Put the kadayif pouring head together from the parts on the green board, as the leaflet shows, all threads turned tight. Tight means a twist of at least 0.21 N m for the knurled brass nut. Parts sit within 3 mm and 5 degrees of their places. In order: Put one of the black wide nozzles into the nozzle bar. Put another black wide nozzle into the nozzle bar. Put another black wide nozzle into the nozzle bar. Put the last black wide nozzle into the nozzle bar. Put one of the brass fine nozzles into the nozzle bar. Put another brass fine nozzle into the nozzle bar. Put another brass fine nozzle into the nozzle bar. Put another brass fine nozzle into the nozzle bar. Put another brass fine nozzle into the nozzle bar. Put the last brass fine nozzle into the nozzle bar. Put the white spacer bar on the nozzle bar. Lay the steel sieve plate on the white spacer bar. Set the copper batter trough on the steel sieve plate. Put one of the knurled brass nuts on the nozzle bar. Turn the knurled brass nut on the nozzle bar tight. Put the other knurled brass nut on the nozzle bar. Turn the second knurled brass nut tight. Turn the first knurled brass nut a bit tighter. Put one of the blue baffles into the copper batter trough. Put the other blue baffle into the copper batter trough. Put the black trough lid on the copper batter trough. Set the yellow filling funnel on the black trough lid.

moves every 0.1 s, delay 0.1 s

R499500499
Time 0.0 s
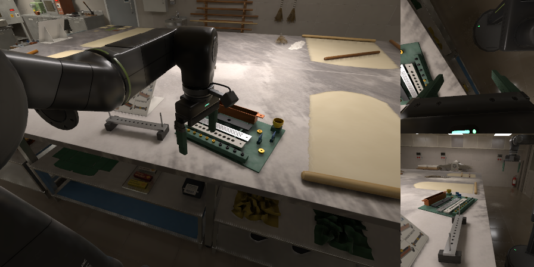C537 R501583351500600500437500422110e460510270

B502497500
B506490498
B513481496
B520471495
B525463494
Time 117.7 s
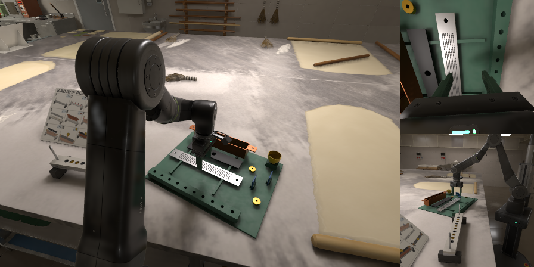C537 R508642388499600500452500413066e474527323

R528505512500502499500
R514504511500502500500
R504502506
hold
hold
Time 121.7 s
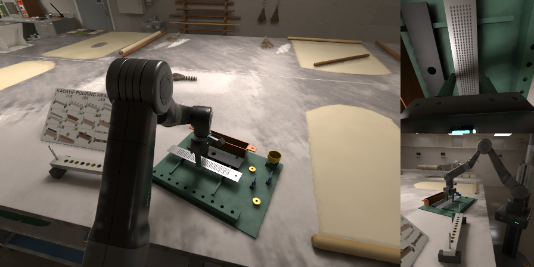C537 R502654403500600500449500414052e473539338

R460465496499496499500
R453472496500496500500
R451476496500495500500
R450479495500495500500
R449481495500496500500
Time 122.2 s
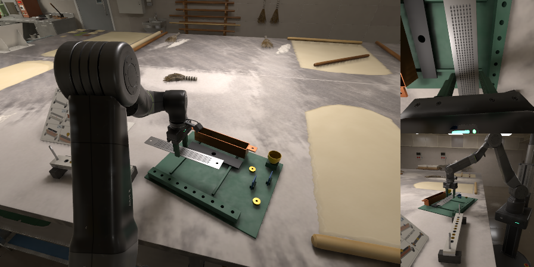C537 R479639402501600500456500410052e461529327

R449483495500496501500
R448484495500496501500
R448486494500496500500
R447487494500495500500
R447488495500495500500
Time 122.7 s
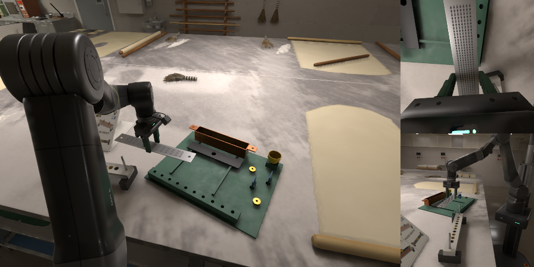C537 R451631399501600500463500407052e450525320

R448489495500496500500
R447491494500496500500
R447492494500496500500
R447493495500495500500
R447494495499495500500
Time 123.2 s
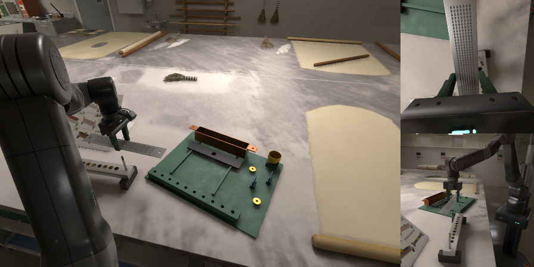C537 R423627397502600500470500405052e439525317

R447495494500496501500
R447497494500496501500
R449499494500496500500
R454503495500496500500
R467506496500497500500
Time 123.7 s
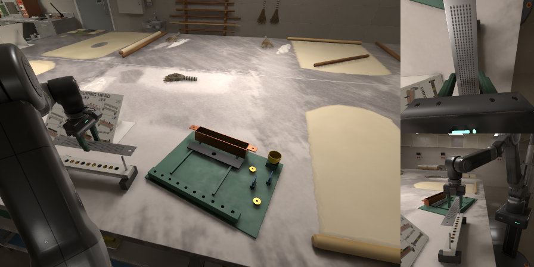C537 R394626395503600499478500402052e426528317

R481507497
R492504498500499501500
hold
hold
hold
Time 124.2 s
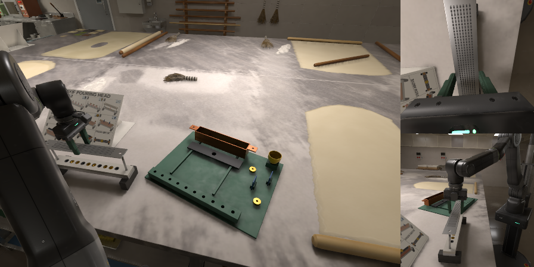C537 R387629394502600499481499402052e421531318

hold
R502498499
hold
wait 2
R501501499
R501504499500500499500
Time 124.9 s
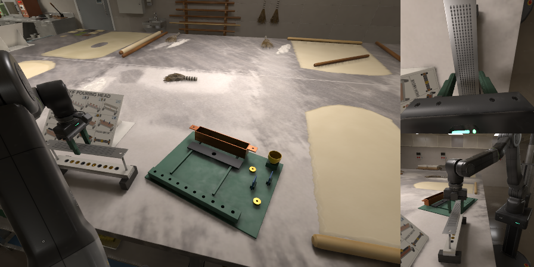C537 R387629394502600499481499402052e421531318

R501505499
R500504499
R500503499
R501502499
R501502499
